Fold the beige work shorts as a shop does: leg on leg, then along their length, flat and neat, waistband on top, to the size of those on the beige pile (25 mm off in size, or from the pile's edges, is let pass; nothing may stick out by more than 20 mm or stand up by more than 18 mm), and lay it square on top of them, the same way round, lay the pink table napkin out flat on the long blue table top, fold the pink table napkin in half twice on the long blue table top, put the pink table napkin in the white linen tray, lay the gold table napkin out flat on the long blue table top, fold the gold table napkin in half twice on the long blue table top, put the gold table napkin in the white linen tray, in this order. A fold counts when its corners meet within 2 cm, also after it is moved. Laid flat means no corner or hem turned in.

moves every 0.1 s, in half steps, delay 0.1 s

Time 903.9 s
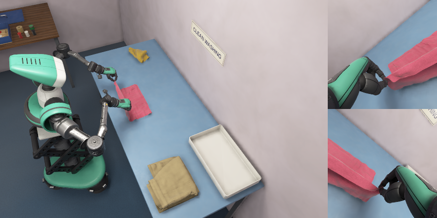C551 R441844532516598507589482542000t512545621i517552624m506545563r490543556l478542551e409803432 L408844605516598508411518458000t516461623i517447624m507455562r490457556l478458551e311806645

R477500489 L477498489 B512500500
R479498491 L479498491 B511500500
R483498491 L482500493 B510500500
R486498493 L486500493 B508500500
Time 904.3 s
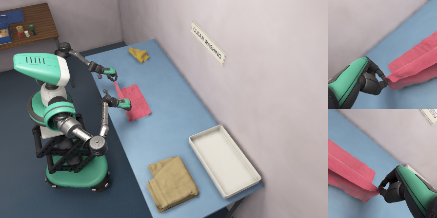C551 R441844532516598507589482541000t512545621i517552624m506545563r490543556l478542551e413804432 L408844605516598508411518459000t516461623i517447624m507455562r490457556l478458551e313806647

R488500493 L488500493 B507500500
R490500495 L490498495 B505500500
R492498497 L492498497 B504500500
hold
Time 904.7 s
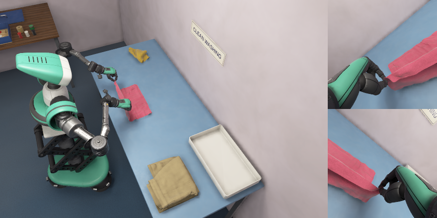C551 R441844532516598507590482541000t512545621i517552624m506545563r490543556l478542551e414804432 L408844605516598508411518459000t516461623i517447624m507455562r490457556l478458551e314806649

R498498498 L496500498 B501500500
hold
hold
hold
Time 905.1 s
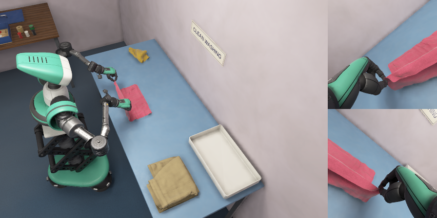C551 R441844532516598507590482541000t512545621i517552624m506545563r490543556l478542551e415803432 L408844605516598508411517459000t516461623i517447624m507455562r490457556l478458551e314806649

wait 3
R504500502498500502500 L504500504498500502500
R510500505498500504500 L510500507498500504500
R521502511497500508500 L517500513497500508500
R527504512495500510500 L523502517495500510500
R531504514495500512500 L529506520493500512500
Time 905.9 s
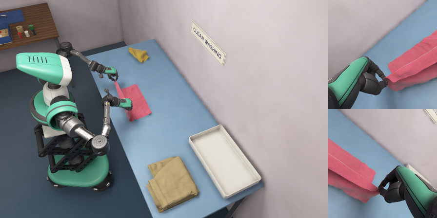C551 R443844533513599506590486541000t512545621i517552624m506545563r490543556l478542551e416804434 L410844606513599506410514458000t516461623i517447624m507455562r490457556l478458551e316806649

R533506516493500514500 L532506524493500514500
R537508518493500516500 L534506524493500514500
R537510518493500516500 L534508524493500514500
R537512516493500516500 L533512522493500516500
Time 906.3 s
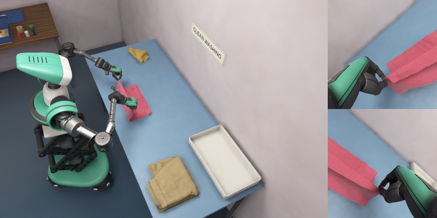C551 R450846536502600501591497542000t512545621i517552624m506545563r490543556l478542551e420804440 L416846611502600501409503458000t516461623i517447624m507455562r490457556l478458551e321806648

R535512516491500517500 L533514520493500516500
R535516516491500517500 L533516520491500517500
R533518514493500516500 L533518520491500517500
R531522514493500514500e514498537 L531522518493500516500
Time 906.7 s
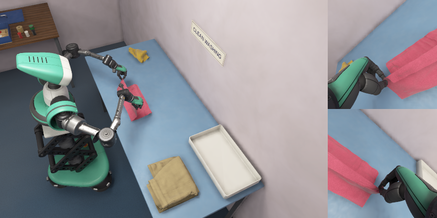C551 R457849539490599495590511542000t511545621i517552624m506545563r490543556l478542551e423804447 L423849615490599495410489458000t516461623i517447624m507455562r490457556l478458551e329807646

R531524512493500514500 L529524516495500516500e537498488
R531524512493500514500 L527524516493500516500
R529524512491500517500 L529524516493500514500
R529526512491500515500 L527528516493498514500
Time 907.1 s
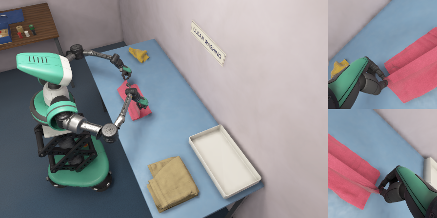C551 R463853542480597491588522541000t511545621i517552624m506545563r490543556l478542551e426805455 L428853618479597491411477459000t516461623i517447624m507455562r490457556l478458551e338807643

R529528512493500514500 L527528516493498514500
R529528510493500512500 L527528514493500514500
R527528510493500512500 L525528512495500512500
R525530510493500512500 L523530513495500514500
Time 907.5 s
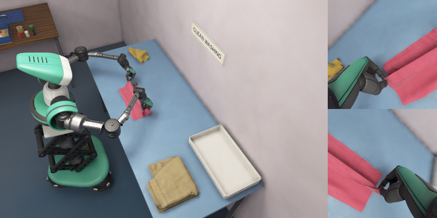C551 R469859545467593485585536539000t511545621i517551624m506545563r490543556l478542551e428807465 L435859621467593484415464461000t516461623i517447624m507455562r490457556l478458551e346809639

R523530511493500514500 L523530513495500514500
R521528509495500512500 L521528511495500512500
R516524507497500508500 L517526509497500508500
R512520505496500506500 L510520505496500506500
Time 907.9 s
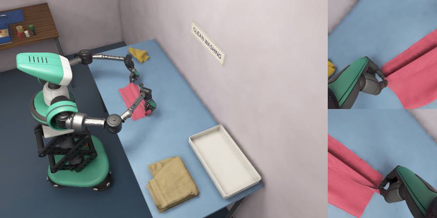C551 R473865546458589481581546538000t511545621i517551624m506545563r490543556l478542551e429809475 L439865623459589481419455463000t516461623i517447624m507455562r490457556l478458551e355810632

R506514504496500504500 L506514504498500504500
hold
hold
R500500498 L498498500500500500500
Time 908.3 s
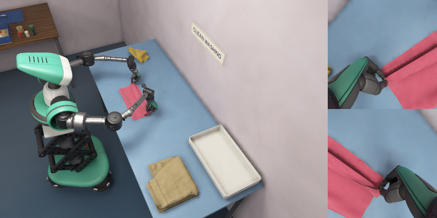C551 R475868548454586479578550537000t511545621i517551624m506545563r490543556l478542551e429810480 L441869624455587479421450464000t516461623i517447624m507455562r490457556l478458551e359811629

hold
R500498498
R496490498502500496500 L496492498502500498500
R490482495504500494500 L490482495504500494500
R481470491505500490500 L481468491505500488500
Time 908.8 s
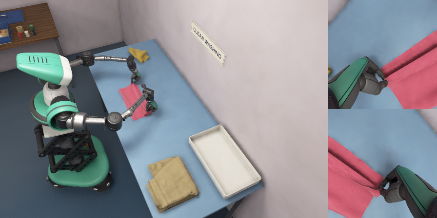C551 R475868547455587479579549537000t511545621i517551624m506545563r490543556l478542551e429810479 L441868624455587479421451464000t516461623i517447624m507455562r490457556l478458551e358811630

R475460490507500486500e501480448 L475458488507500484500
R469450488509500481500 L471450486507498484500
R469444486509502481500 L471444484507498482500
R469444486509500481500 L471442484509500481500e454476531
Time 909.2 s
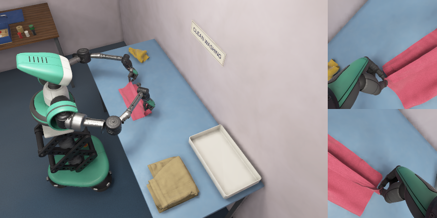C551 R471862546463591483583541539000t511545621i517551624m506545563r490543556l478542551e429806468 L437862622463591483417459462000t516461623i517447624m507455562r490457556l478458551e349809637

R471442488507500484500 L471440484509500483500
R471440488507500484500 L471438486507500486500
R473440488507500486500 L473438488507500486500
R475440488507500486500 L473440488507500486500
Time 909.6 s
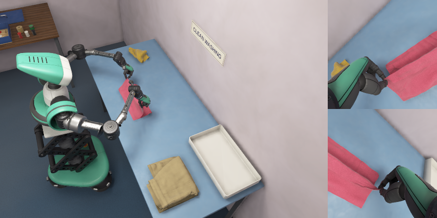C551 R465849543477597489588525541000t511545621i517551624m506545563r490543556l478542551e427803458 L431848619477597489413475459000t516461623i517447624m507455562r490457556l478458551e340805643

R477440487507500488500 L475438488505500486500
R477438489505500488500 L477438487505500488500
R477438489505500488500e493476480 L477438487505500488500
R477440489505500488500e490472477 L477440489505500488500
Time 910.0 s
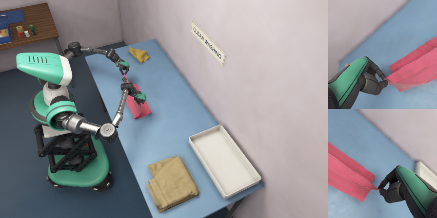C551 R460836541488599495590513542000t510545621i517551624m506545563r490543556l478542551e425800451 L426836616488599494410486458000t516461623i517447624m507455562r490457556l478458551e334802645

R477440489505500488500e491476479 L475438490505500488500
R475438490505500488500e493484484 L475438488505500490500
R475440488505500490500e493486484 L475440488505500490500
R477442487504500494500e493480488 L475442488
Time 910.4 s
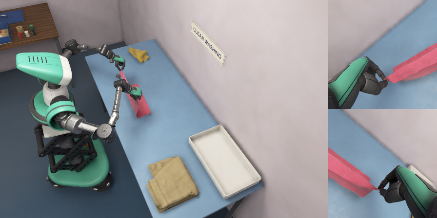C551 R456823539497600499591503542000t510545621i517550624m506545563r490543556l478542551e423795447 L421823614497600498410496457000t516461623i517447624m507455562r490457556l478458551e330798647

R475440488 L475440490
R475442488 L475440488
R473442488 L473442488
R473442488 L473442488e496470498
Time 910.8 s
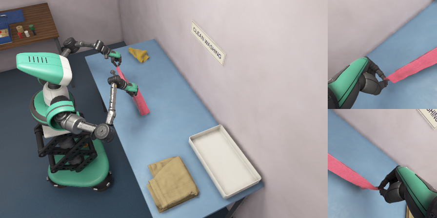C551 R451811537500600501591499542000t510545621i517550624m506545563r490543556l478542551e422791445 L416811612500600500410500457000t516461623i517447624m507455562r490457556l478458551e328794647

R473442488 L473442488e498474498
R471442488 L473442488e502474496
R471442488 L473442486
R473448488 L475448488
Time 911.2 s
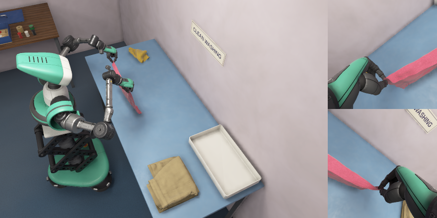C551 R445799534500600500591500542000t510545621i517550624m506545563r490543556l478542551e421786446 L410798609500600500410499457000t516461623i517447624m507455562r490457556l478458551e328788646

R477456489 L477456489
R483468491 L483466491
R490476495 L490476495
R496488496 L494488498
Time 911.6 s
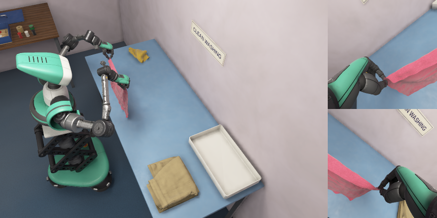C551 R440789532500600500591500542000t510545621i517550624m506545563r490543556l478542551e421782447 L406789607499600500410499457000t516461623i517447624m507455562r490457556l478458551e329784645

hold
hold
hold
hold
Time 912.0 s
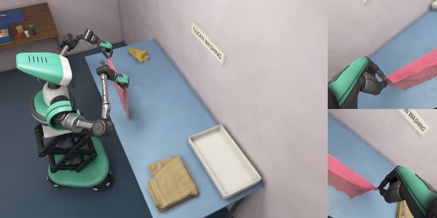C551 R439788531500600500591500542000t510545621i517550624m506545563r490543556l478542551e421782447 L405788606499600500410499457000t516461623i517447624m507455562r490457556l478458551e329784645

hold
hold
hold
hold
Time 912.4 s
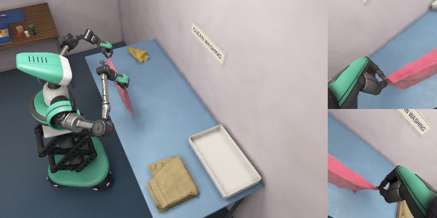C551 R440788531500600500591500542000t510545621i517550624m506545563r490543556l478542551e421782447 L405788606499600500410499457000t516461623i517447624m507455562r490457556l478458551e329784645

hold
hold
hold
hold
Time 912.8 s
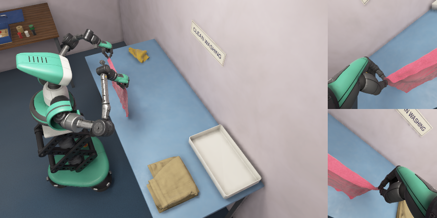C551 R440788531500600500591500542000t510545621i517550624m506545563r490543556l478542551e421782447 L405788606499600500410499457000t516461623i517447624m507455562r490457556l478458551e329784645

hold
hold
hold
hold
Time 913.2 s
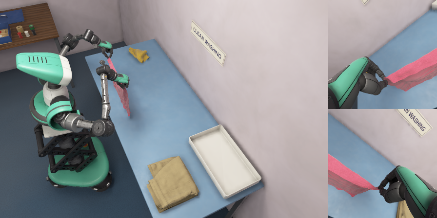C551 R440788531500600500591500542000t510545621i517550624m506545563r490543556l478542551e421782447 L405788606499600500410499457000t516461623i517447624m507455562r490457556l478458551e329784645

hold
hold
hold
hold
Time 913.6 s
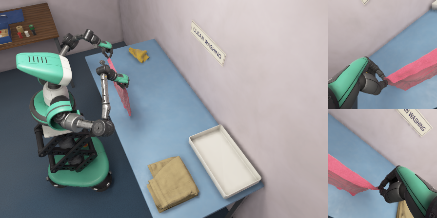C551 R440788531500600500591500542000t510545621i517550624m506545563r490543556l478542551e421782447 L405788606499600500410499457000t516461623i517447624m507455562r490457556l478458551e329784645

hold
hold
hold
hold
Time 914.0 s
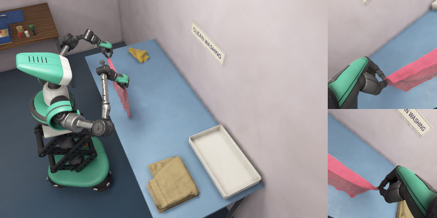C551 R440788531500600500591500542000t510545621i517550624m506545563r490543556l478542551e421782447 L405788606499600500410499457000t516461623i517447624m507455562r490457556l478458551e329784645

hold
R502504502498500502500 L502506500500502502500
R504512504498500504500 L506514502498502502500
R510522507496500506500 L510522505498500504500
R517530509496500506500 L514528507498500504500
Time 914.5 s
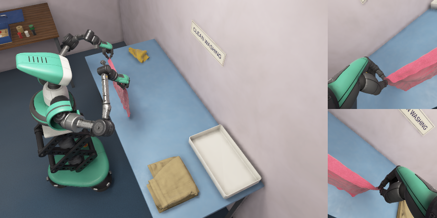C551 R440789532499600499591502542000t510545621i517550624m506545563r490543556l478542551e421782447 L406789607498600499409498458000t516461623i517447624m507455562r490457556l478458551e329784645

R523536511496500506500 L521536509498502506500
R527538512498500506500 L527538512496500506500
R531536514498500504500 L531536514496500504500
R533534516498500504500 L533536516498500504500
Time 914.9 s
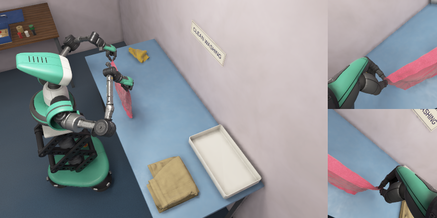C551 R445797534493600497590508542000t510545621i517550624m506545563r490543556l478542551e423785449 L411797609494600497409493458000t516461623i517447624m507455562r490457556l478458551e331787645

R533534516498500504500 L533534516498500504500
R535532516498500504500e505504510 L535532516498500504500
R535532516498500504500e505504512 L535532516498500504500e516504495
R535532516498500502500 L535532516498500504500
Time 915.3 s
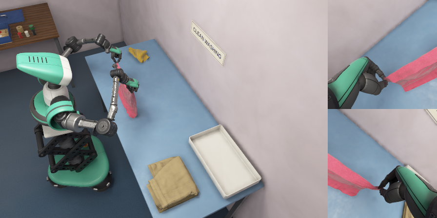C551 R452804538490599495590511542000t510545621i517550624m506545563r490543556l478542551e424787451 L418804612490599496410489459000t516461623i517447624m507455562r490457556l478458551e334790645

R533532516498500502500 L533532518
R531534516498500502500 L533536516498500502500
R533534516 L533534516
R533534516500500500500 L533534516
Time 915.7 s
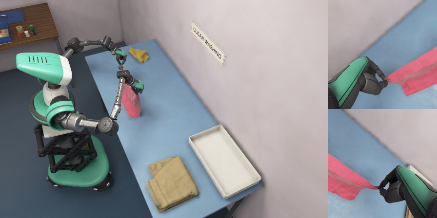C551 R459811541488599494590514542000t510545621i517550624m506545563r490543556l478542551e426789455 L425811615487599494410486459000t516461623i517447624m507455562r490457556l478458551e337792644

R533534514 L531534514
R531534514 L531534514
R531534514 L531534514
R531534514 L531534516
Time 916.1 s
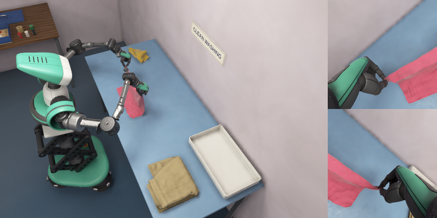C551 R466819544487599494590514542000t510545621i517550624m506545563r490543556l478542551e427792458 L432819619487599494410486459000t516461623i517447624m507455562r490457556l478458551e340795642

R531536514 L531536516
R531536516 L531536514
R531536514502500498500 L529536512502500496500
R529536512504500494500 L529536514504500494500
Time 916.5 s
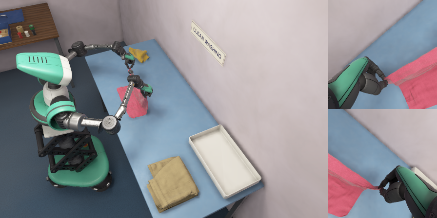C551 R473827547487599494590514542000t510545621i517550624m506545563r490543556l478542551e428795462 L439826622488599494410486459000t516461623i517447624m507455562r490457556l478458551e344798641

R527536512503500492500 L527536514505500492500
R527538512503500492500e500510502 L527536512505500492500
R527538512505500490500 L527538512503500490500
R527538512505502490500 L527538512503500490500e504514498
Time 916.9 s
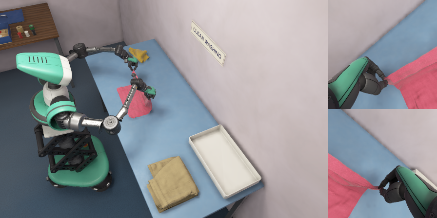C551 R479835550493600496590508542000t510545621i517550624m506545563r490543556l478542551e428798464 L445834625493600497409493459000t516461623i517447624m507455562r490457556l478458551e345801640

R523536511503502492500 L523534511503500492500e502508498
R519528511503500492500 L519528509503500492500
R514522507504500494500 L514524507504498494500
R510516505 L508518505
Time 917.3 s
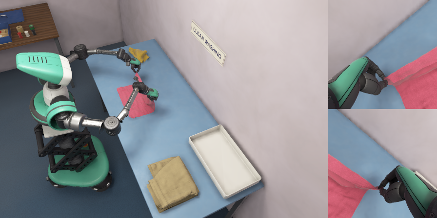C551 R484842552499600499591502542000t510545621i517550624m506545563r490543556l478542551e428801465 L450842627499600499409499459000t516461623i517447624m507455562r490457556l478458551e346804639

R506508502502500498500 L506506504502500498500
hold
hold
L498498498
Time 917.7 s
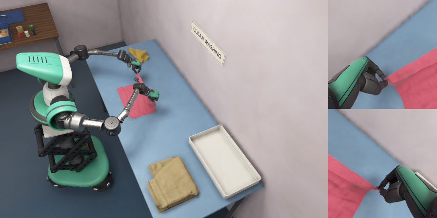C551 R486843553500600500591500542000t510545621i517550624m506545563r490543556l478542551e428802465 L451843628500600500409500458000t516461623i517447624m507455562r490457556l478458551e346805639

hold
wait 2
R496498504500502498500 L498500506500502498500
R492500507502504496500 L497502512502504496500
R485504509503504490500 L493506514503504490500
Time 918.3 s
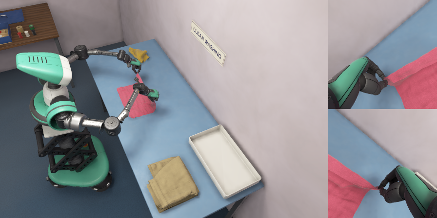C551 R485843553500600500591500542000t510545621i517550624m506545563r490543556l478542551e428802465 L451843628500600500409501459000t516461623i517447624m507455562r490457556l478458551e346805639

R478508503505506486500 L489508511505504486500
R470508496507504484500 L476510502507504486500
R465506486507502486500 L465508490507502486500
R461508482507500488500 L461508482505500486500
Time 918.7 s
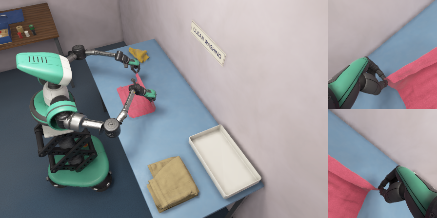C551 R481845554509600503592490538000t510545621i517550624m506545563r490543556l478542551e428804461 L449845630509600504408510462000t516461623i517447624m507455562r490457556l478458551e340807642

R461510482505500488500 L461508481503500488500
R463510484505500488500 L461510482505500488500
R463512484505500488500 L463512484505500488500
R463516482505500488500 L463516484505500488500
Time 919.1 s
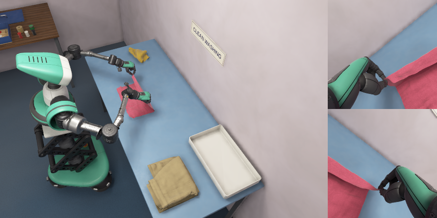C551 R474847551519598508590480538000t510545621i517550624m506545563r490543556l478542551e425806454 L441847626519598508410520462000t516461623i517447624m507455562r490457556l478458551e330809646

R463518482505500488500e490504475 L463518484505500488500
R465520484505500486500 L463520484507500486500e458502509
R467522486505500486500 L465522486507500486500e460504507
R467524486507500486500 L467522486507500486500
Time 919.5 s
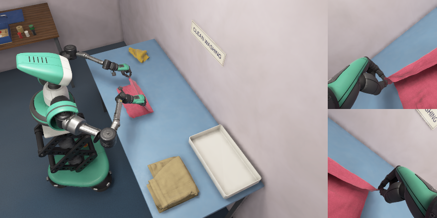C551 R466850548529595512588469537000t510545621i517550624m506545563r490543556l478542551e423808447 L434851623528595512412531463000t516461623i517447624m507455562r490457556l478458551e321811648

R467526486507500486500 L467528486505500486500
R469528486505500486500 L469528488505500486500
R469528488505500488500 L469528488505500488500
R471530488505500488500 L471530488505500488500
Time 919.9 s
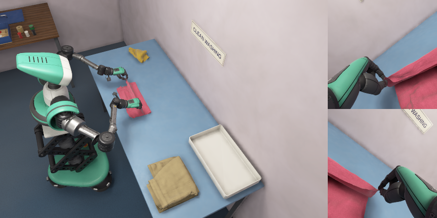C551 R460855545539591516584458535000t510545621i517550624m506545563r490543556l478542551e420812443 L427856621539591516416542465000t516461623i517447624m507455562r490457556l478458551e314813648

R473530488505500488500 L471530488505500488500
R473532488505500488500 L473532488505500488500
R473532488505500488500 L473532490505500488500
R477530491505500490500 L477530489505500490500
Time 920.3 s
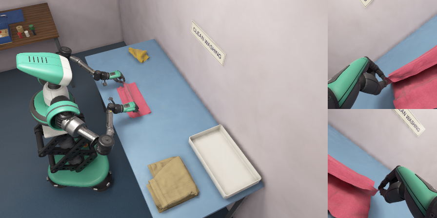C551 R455861543546587519580451534000t510545621i517550624m506545563r490543556l478542551e418816441 L422861619546587519420549466000t516461623i517447624m507455562r490457556l478458551e309816648

R482526493503500492500 L481526491503500492500
R488520495502500494500 L488522493502500494500
R492516497502500496500 L492516497502500496500
R496508498 L496508498
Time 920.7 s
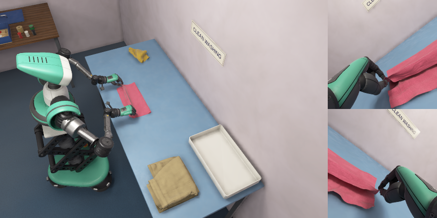C551 R450867541552583521576444532000t510545621i517550624m506545563r490543556l478542551e416820440 L418867617552583521424556468000t516461623i517447624m507455562r490457556l478458551e306819647

hold
hold
hold
R498500498500500498500 L498498500502500500500
R496500498502500496500 L494500498502500498500
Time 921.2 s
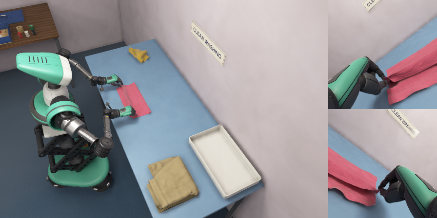C551 R450868541553582522576443532000t510545621i517550624m506545563r490543556l478542551e416821440 L417868616553582522425557468000t516461623i517447624m507455562r490457556l478458551e306820647

R492502497504500496500 L490502497502500496500
R488502495504500494500 L486502497504500494500
R488506493503500492500 L484504497505502492500
R488510493503502490500e500506502 L484508497505502490500
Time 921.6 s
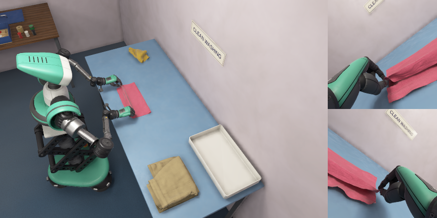C551 R448868540555580523574440531000t510545621i517550624m506545563r490543556l478542551e416822440 L416869616555580523426560469000t516461623i517447624m507455562r490457556l478458551e305820646

R490512495503502490500 L488512497503500492500
R492514499503500492500 L494516498504500494500
R496516498 L498516500502500494500
R500514498502500496500 L498514500502500496500
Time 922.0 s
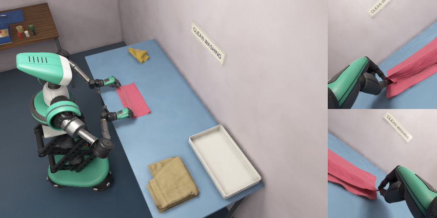C551 R446871540561576525570435529000t510545621i517550624m506545563r490543556l478542551e415824440 L413871615560576525430565472000t516460623i517447624m507455562r490457556l478458551e303821646

R500510500 L498510500
R498508500 L498508500
hold
hold
